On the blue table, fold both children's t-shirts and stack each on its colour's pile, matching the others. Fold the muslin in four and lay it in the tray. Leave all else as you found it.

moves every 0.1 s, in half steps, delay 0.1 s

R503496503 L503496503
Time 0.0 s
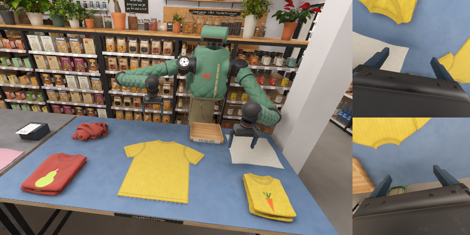C529 R469636500500600500400500501110e393605598 L594639423500600500400500501110e676632506

B501498500
B502493499
R499498501 B504487498
B506480498
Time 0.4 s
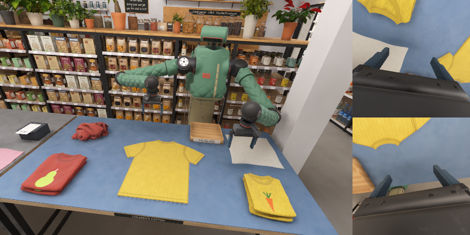C529 R467636499500600500400500501110e392605598 L592639423500600500400500501110e675632506

B509474497
B511468496
B512463496
B513459495
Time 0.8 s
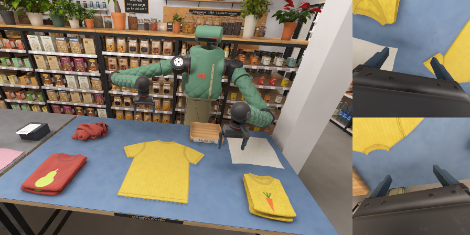C529 R450636496500600500400500502110e376604596 L575639418500600500400500502110e658632500

B515454494
B516452494
B517448494
L501498501 B517447493
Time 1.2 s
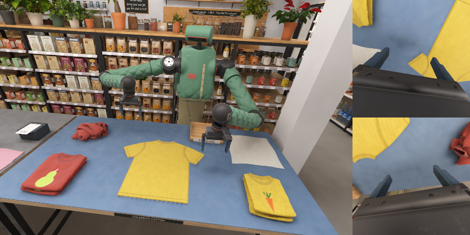C529 R427636492500600500400500504110e354604593 L550638412500600500400500504110e634632492

B517447493
B517447494
B516449494
B516449494
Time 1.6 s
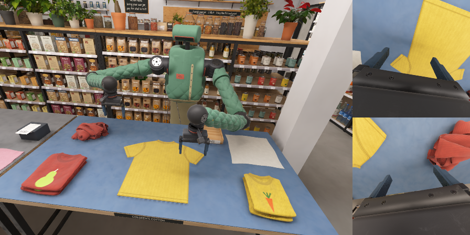C529 R401636488500600500400500506110e330605590 L522639405500600500400500506110e608632484

B515453494
B514456494
B513460495
B512465496
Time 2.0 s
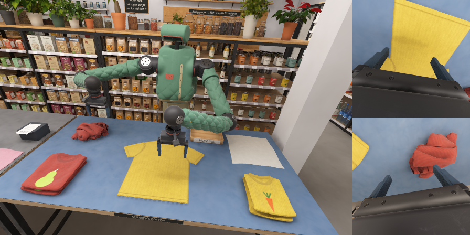C529 R379636485500600500400500508110e310605589 L499639401500600500400500508110e587632478

B510471496
B508476497
B505483498
B503490499
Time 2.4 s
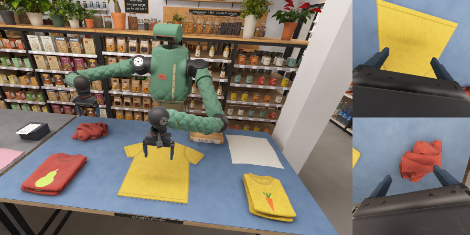C529 R367636484500600500400500509110e299605587 L486639398501600500400501509110e575632475

hold
hold
hold
hold
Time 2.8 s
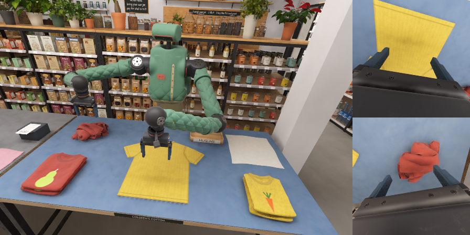C529 R366636484500600500400500509110e298605587 L486639398500600500400500509110e573632475

hold
R510498499 L494498500e490488493
R527496493500500500492 L489500494500500500492e489480489
R548498483 L479502487e483468483
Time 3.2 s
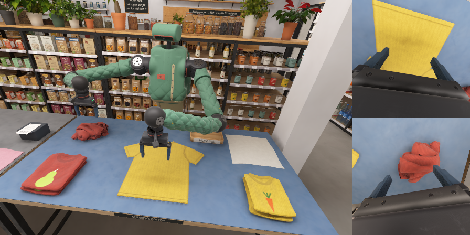C529 R368636483500600500400500509110e299607585 L484639397501600500400501509110e573630474

R568500474500500500484e526544425 L466506483500500500484e476458479
R583502467e529526411 L456508479e470446476
R592504464499500501492e532516405 L450512476499500501492e464442473
R594510464e533508404 L449514475e460438475
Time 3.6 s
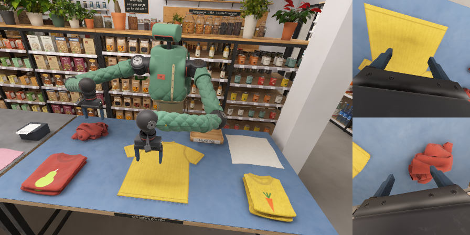C529 R385638476500600500400500509086e305612568 L475642392501600500400501509086e569619469

R590512465499500499492e536512409 L452518478499500501491e452456481
R586514467e536506415 L456518479e442480488
R585520468500500500491e540514419 L457524481500500500492e435496492
R578522470500500500500 L460526481
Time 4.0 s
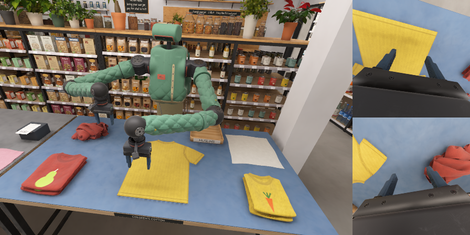C529 R403642468500600500400500509069e312613550 L464647387501600500400501509069e561613466

R575526470500500500492e543524430 L465528482499500501492
R570526471e543522436 L467528485
R566526473499500499492 L469528486499500501491
R561530475 L470530488
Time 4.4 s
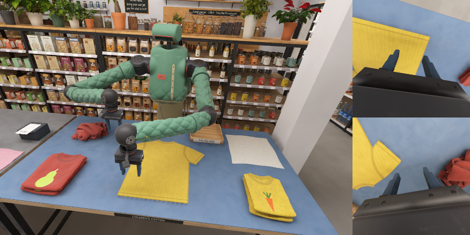C529 R418648461500600500400500509053e321618537 L457654382500600500400500509052e551614466

R558534476500500500492 L472532489500500500493
R552534476 L480532489
R551538474499500499497 L480534492499500501497
R545546477 L484538493
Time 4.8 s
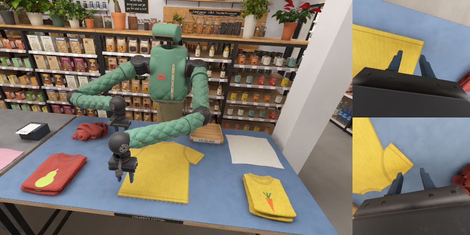C529 R428655456500600501400500509042e328623530 L452661380501600500400500509042e545615466

R541556481 L486542494
R534562486 L490540496
R524554487499500501500 L493534496
R516540493 L496522499
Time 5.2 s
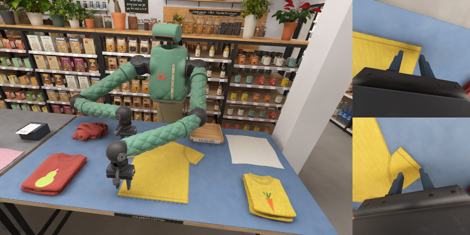C529 R436669452500600500400500509042e336631525 L448671378500600500400500509042e539619468

R511524497500500500497 L499514501500500500497
R506508500499500499497 L500504503500500500497
hold
R501496501 L503496503
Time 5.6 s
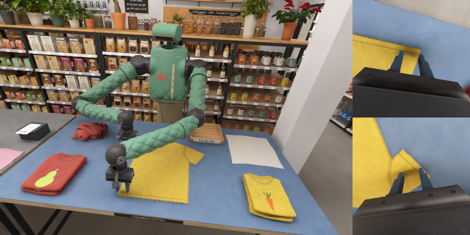C529 R437673451500600500400501509039e336632525 L448673378500600500400500509039e538619468

hold
hold
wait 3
R503494503 L501492504
R503492503 L503492506
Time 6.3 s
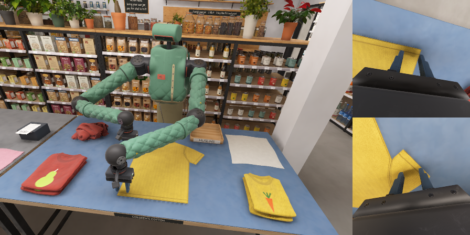C529 R437673451501600500400501509039e337632525 L448673378500600500400500509039e538619468

hold
hold
hold
R501502501 L501500501
R501508501 L501506501
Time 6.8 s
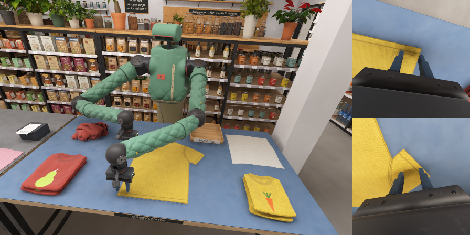C529 R437673451501600500400501509039e337632525 L448673378500600500400500509039e538620468

R503512503 L501512501
R503514503 L501514501
R501516501 L503514500
R501516501 L503514500e473496502
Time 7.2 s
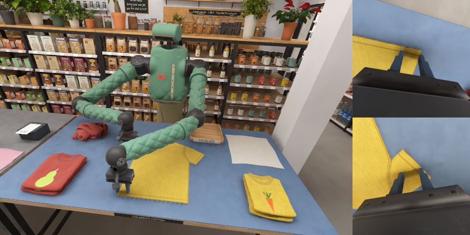C529 R437675451500600500400500509039e337633526 L448676378500600500400500509039e537621469

R503514503 L501512501
R503510503 L503508503
L503508503
hold
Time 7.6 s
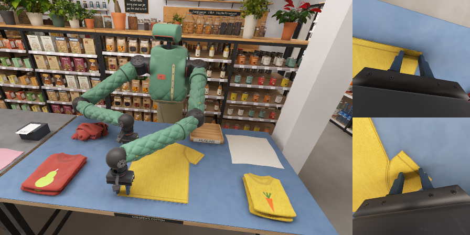C529 R437678451500600499400500509039e337634526 L448678378500600500400500509039e537620469

hold
R501506501 L501506501
R501504501 L501504501
L503502503
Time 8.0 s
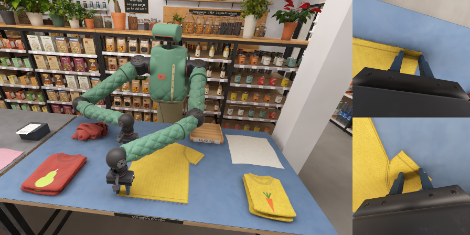C529 R437678451500600500400500509039e337634526 L448678377501600500400501509039e536620469

hold
hold
R503504503500500500495 L506502503500500500495
R506504503500500500490 L507502501500500500490
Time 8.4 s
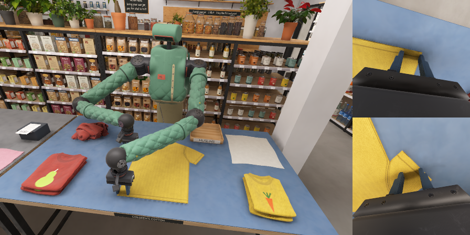C529 R437678451500600500400500509039e337634526 L448678378501600500400501509039e537620469

R509504503 L507502501
R509504503500500500494 L509502503500500503494
R510502501 L509502503
R510502501501500499494 L509502503500500500495
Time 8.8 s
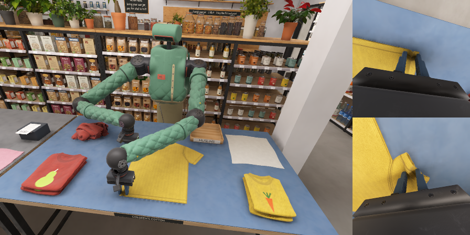C529 R438678451500600500400500509024e338634525 L449678377500600500400500508023e538621469

R507504501 L509502503
R507502501500500500495 L509502503500500500495
R509502503 L509502503
R510502501500500500494 L510502501501500501494
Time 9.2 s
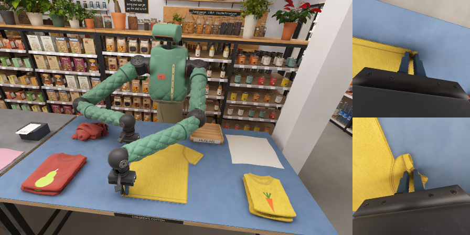C529 R440678451500600500400500509013e339634524 L450678377500600500400500508013e539621469

R513502501500500500494 L513502501500500500494
R516502501500500500495 L513502501500500500500
L511502503
hold
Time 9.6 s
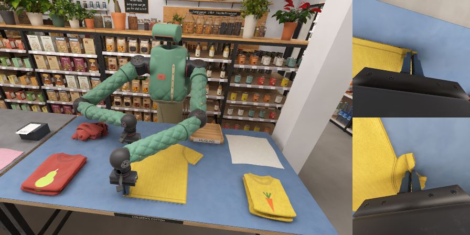C529 R442678451500600500400500509005e340635523 L452678377500600500400500509005e541621469

hold
hold
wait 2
R503496503 L503500503500500503500
R503488503500500503500 L503498503500500506500
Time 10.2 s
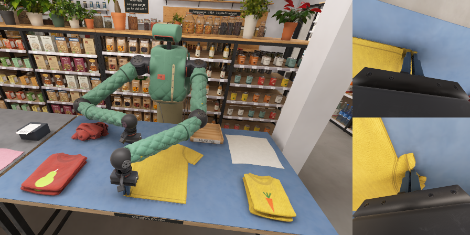C529 R442678451500600500400500509003e340635523 L452678377500600500400500509005e541622469

R504482501 L504494501501500507500
R506476500500500506500 L504492501501500510500
R508472500500500506500 L506490503500500511500
R513468501500500506500 L504488504502500513500
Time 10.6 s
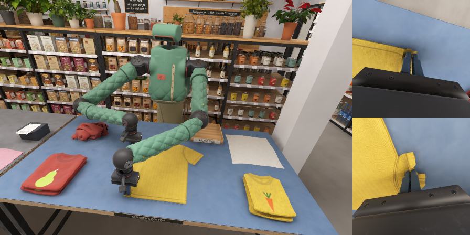C529 R442675451498600500400498509003e341633521 L453677377495600500400495508005e544623469

R517466503501500507500e518476470 L504486504502500516500
R524462501501500510500e518452456 L507484501502500516500
R533460498501500510500e522436446 L511484500502500518500
R540460497501500510500e528426440 L510482501502500521500
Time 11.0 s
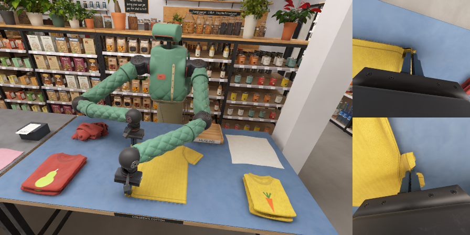C529 R447667450491600501401491509003e344623512 L454674377483599501402483508005e550626470

R551460497500500511500e538416433 L516484501500500523500
R559464497502500513500e550414429 L517484503502500524500
R568470497502500513500e566416427 L520484500503500525500
R574476497502500513500e576414429 L520484500503500525500
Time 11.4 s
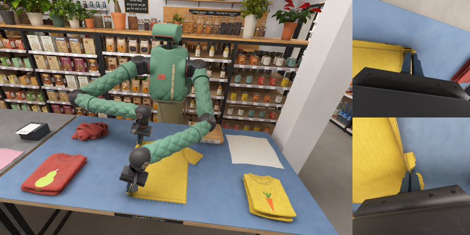C529 R456661449484599501402484508003e351609502 L456672377469595502405469508005e556630471

R575488495502500513500e584432434 L518490501502500527500
R574498497502500513500e589448441 L520492500502500527500
R568508497502500513500e586458450 L518496501503500525500
R562514497500500511500e583480458 L517498500503500525500
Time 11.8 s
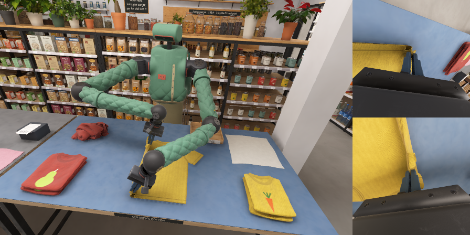C529 R473659448473596503404473508003e372590485 L460670376449586504414449508005e565637476

R552522498500500511500e573504468 L516502501502500524500
R544526498501500510500e569500473 L510504501502500521500
R533526498500500508500e559484477 L506504503502500518500
R525528500499500507500e552490481 L506504503502500516500
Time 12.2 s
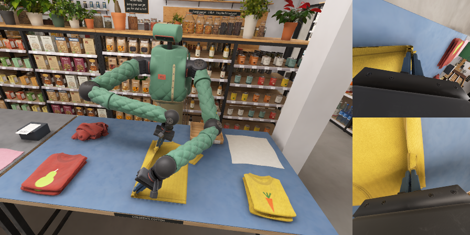C529 R484664447465594504407465508003e386587479 L463671376435576506424435506005e568643479

R516526501500500506500 L504504501500500514500
R510522501500500506500 L501504501500500514500
R506520500500500506500 L500504503500500511500
R504520501500500506500 L499506504501500510500
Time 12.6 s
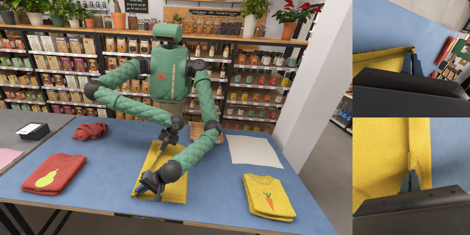C529 R488670447461592503408461508003e392587477 L465672376427569506432427506005e569647482

R504518501 L499512504503500508500
R503516497500500503500 L499516501501500507500
R500494497500500500500 L500502500500500497500
hold
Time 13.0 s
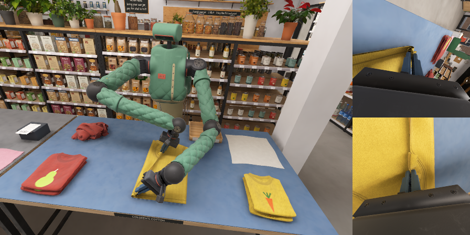C529 R488674447459591503409458508003e394589477 L465672375424565505435424506005e568647482

hold
hold
hold
L503498503e493490493
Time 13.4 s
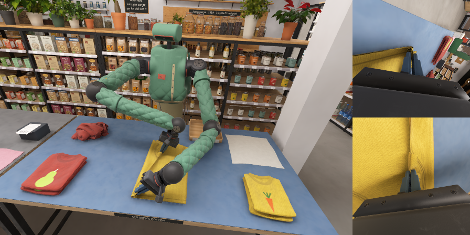C529 R488672447459591503409459508003e393589477 L464672376426567506433426506005e568647482

Le499484490
hold
Le496482490
hold
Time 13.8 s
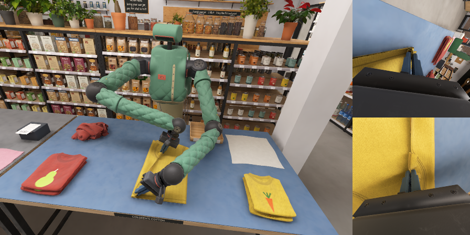C529 R488672446459591504409459508003e393589477 L465672375426567506434425506005e570646481

L499492504
hold
hold
L500498503
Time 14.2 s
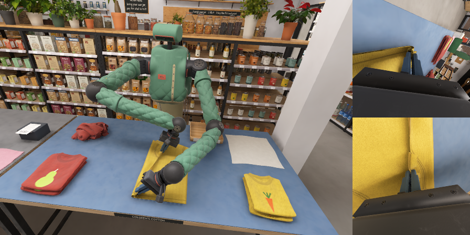C529 R488672447459591503409459508003e393588477 L465672376426567506434425506005e572644481

L499496504
hold
hold
hold
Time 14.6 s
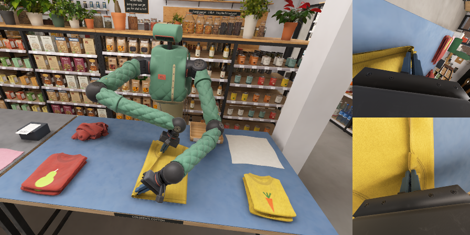C529 R488672447459591503409459508003e393588477 L465671376426567506434425506005e572645481

hold
Le487488490
Le500470483
Le508456477
Le508452477
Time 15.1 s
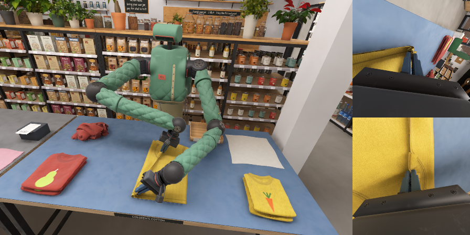C529 R488672447459591503409459508003e393588477 L465672376426567506434425506005e574642480

Le505452477
Le503450477
Le498452479
Le494454480
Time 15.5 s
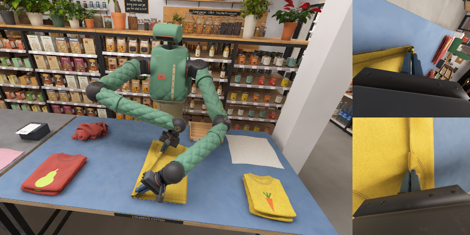C529 R488672447459591503409459508003e393588477 L465672376426567506434425506005e581629475

Le491454480
hold
Le480492492
hold
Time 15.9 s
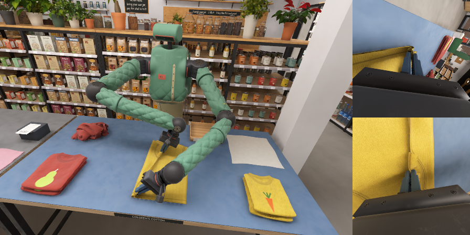C529 R488672447459591503409459508003e393588477 L465671376426567506434425506005e583622473

hold
hold
hold
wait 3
R499498501500500500515 L499498501500500500513
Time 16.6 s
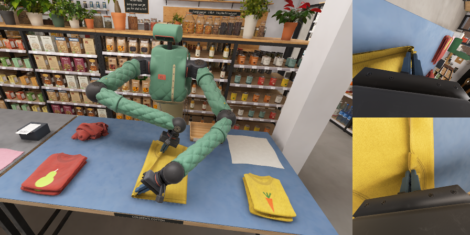C529 R488672447459591503409459508003e393588477 L465672376426567506434425506005e584621473

R494502503 L496500501
R490504504500500500527 L493500504500500500525
R487500504 L490496504
R489496503 L490492504
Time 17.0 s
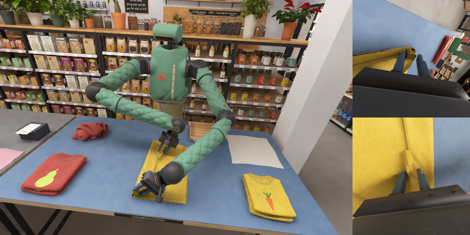C529 R487673447459591503409459508030e392589478 L464672376426566506434425506030e583621472

R493494501 L494492503
L500494503
R507496501 L510496501
R520498500 L520496500
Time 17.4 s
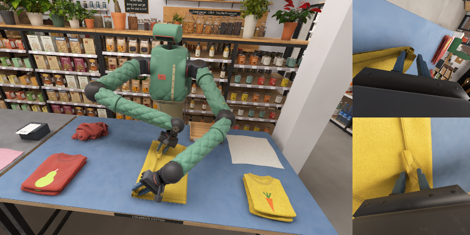C529 R487672447459591503409459508030e392588478 L464671376426567506434425506030e583621473

R537498500 L538496498
R547498498 L551496497
R541496498499500496500 L548498497499500499500
R527496498499500490500 L537498500499500496500e500494497
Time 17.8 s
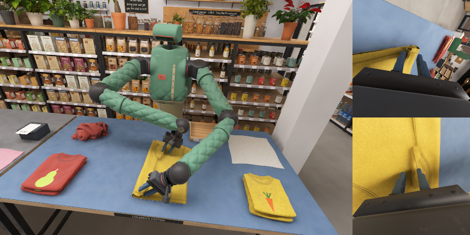C529 R495673446460592503409460508030e399590476 L474671375426567506434425506030e589622474

R511492500500500486500 L521494501500500489500
R507488501500500483500 L513486501500500483500
R510482501498500482500 L510482501498500482500
R511476503497500480500 L513476501497500480500
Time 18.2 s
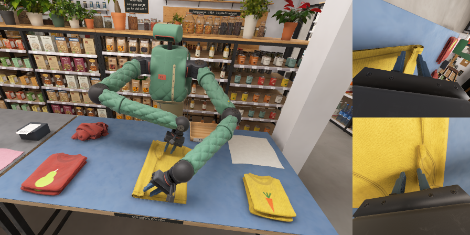C529 R498671446471596503405471508030e395591477 L478670375433574506426433507030e591615473

R510470501497500480500 L513470501498500479500
R507466501498500482500 L510464501500500480500
R506466503498500482500 L506460503498500482500
R504466501498500484500 L504462501497500483500
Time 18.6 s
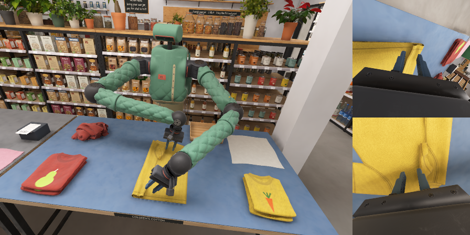C529 R500664446485599501402485509030e388590479 L480663374444583505417444507030e591606471

R501472501500500489500 L501470501498500487500
R501478501500500492500 L501476501500500492500
R500488503500500494500
L499494501
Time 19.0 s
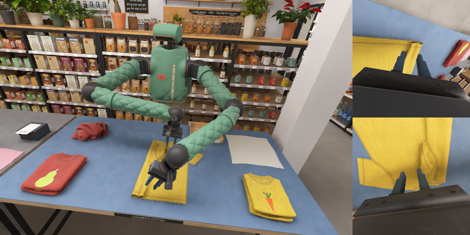C529 R501660446491600501401491509030e385590480 L481659374450587504414450507030e590602469

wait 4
L497496503
R497498503
L497496503
hold
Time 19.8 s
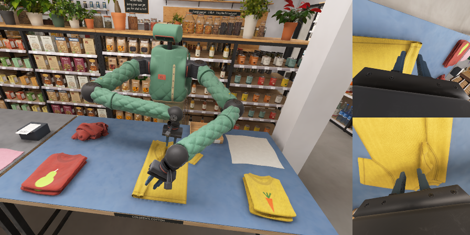C529 R500660446491600501401491509030e385590480 L481659374450586504414450507030e590602469

hold
R492496500 L506494503500500497500
R482494496 L517492503e487498496
R466490492500500497500 L537490503500500494500e501490499
R452486486499500496500 L555486504499500493500
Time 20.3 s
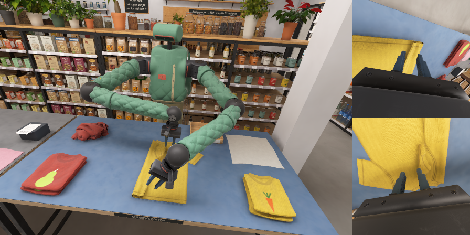C529 R497659444492600501401492509030e381590481 L485658374452588504413452507030e593600470

R439486479499500493500 L574482508499500490500
R435484472499500493503 L586482512498500487500
R440486464499500493500 L591484516500500486500e537486514
R453488457499500493500 L592484520500500486500e540480514
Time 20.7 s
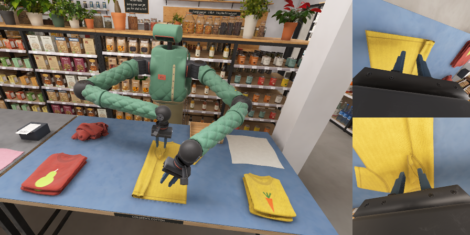C529 R484657438497600500400497509033e369589486 L503655376460591503409459508030e605596474

R474494452500500494500 L586486523498500484500
R491498446 L581490526498500484500
R504498436 L572490526500502486500
R508502429499500499504 L568494531500502486503
